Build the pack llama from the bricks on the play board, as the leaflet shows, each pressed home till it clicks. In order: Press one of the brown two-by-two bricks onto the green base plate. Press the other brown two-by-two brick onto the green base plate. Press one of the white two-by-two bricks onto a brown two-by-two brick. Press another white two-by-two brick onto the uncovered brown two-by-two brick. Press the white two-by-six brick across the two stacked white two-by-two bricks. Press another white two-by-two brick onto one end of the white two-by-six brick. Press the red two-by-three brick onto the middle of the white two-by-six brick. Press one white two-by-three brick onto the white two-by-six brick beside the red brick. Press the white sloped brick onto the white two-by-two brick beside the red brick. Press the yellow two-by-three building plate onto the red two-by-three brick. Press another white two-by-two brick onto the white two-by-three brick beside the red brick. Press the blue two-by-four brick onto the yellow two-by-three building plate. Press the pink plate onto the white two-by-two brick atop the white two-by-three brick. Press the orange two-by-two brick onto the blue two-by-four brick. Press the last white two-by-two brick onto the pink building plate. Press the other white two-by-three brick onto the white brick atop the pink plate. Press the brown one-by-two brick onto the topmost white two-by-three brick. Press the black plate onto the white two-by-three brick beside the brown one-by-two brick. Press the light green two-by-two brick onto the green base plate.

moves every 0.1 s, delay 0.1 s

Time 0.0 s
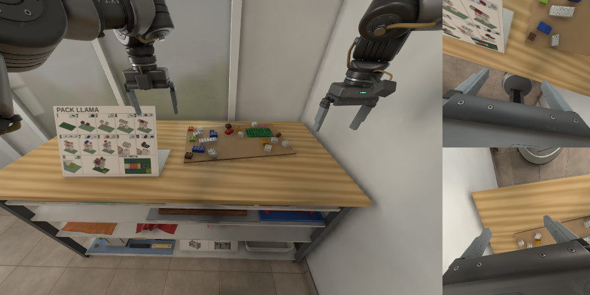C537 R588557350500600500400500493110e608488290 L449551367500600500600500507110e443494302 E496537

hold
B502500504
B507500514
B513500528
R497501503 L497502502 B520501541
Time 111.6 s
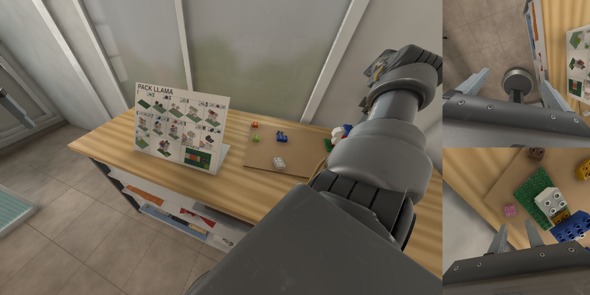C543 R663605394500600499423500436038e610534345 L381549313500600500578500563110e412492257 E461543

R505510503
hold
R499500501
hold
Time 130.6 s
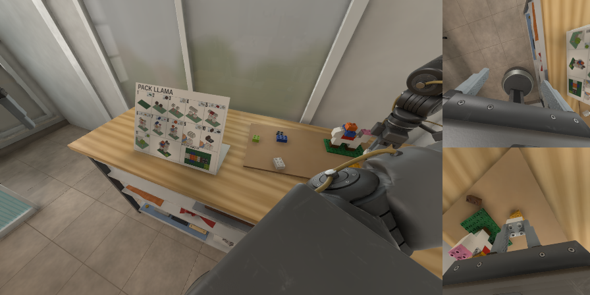C543 R642596351500600500444500417031e627505295 L381549313500600500578500563110e412492257 E461543

R519475539501487500500
R520486540501487500500
R520496539501487499500
R515501529500490499500
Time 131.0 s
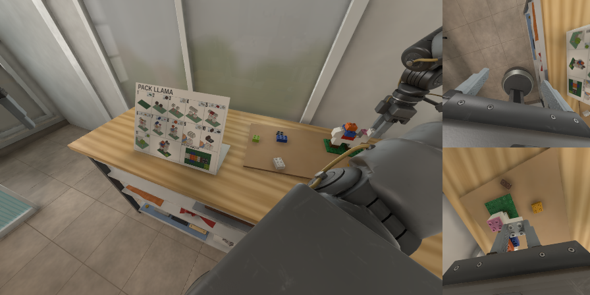C543 R651587370500600500464500407031e620505315 L381549313500600500578500563110e412492257 E461543

R509503516500495500500
R504502506501498500500
hold
hold
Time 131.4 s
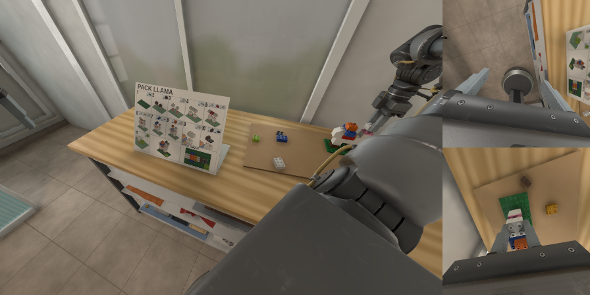C543 R654588374500600500469500405031e618507320 L381549313500600500578500563110e412492257 E461543

hold
R499502501
R499504500
R499505500
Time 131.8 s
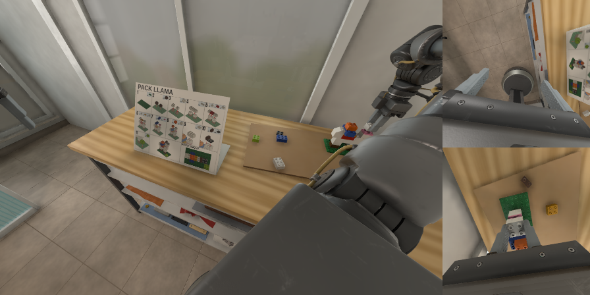C543 R653589375500600500468500405031e618507320 L381549313500600500578500563110e412492257 E461543

R500504499
R500505500
R500506500
R499507500
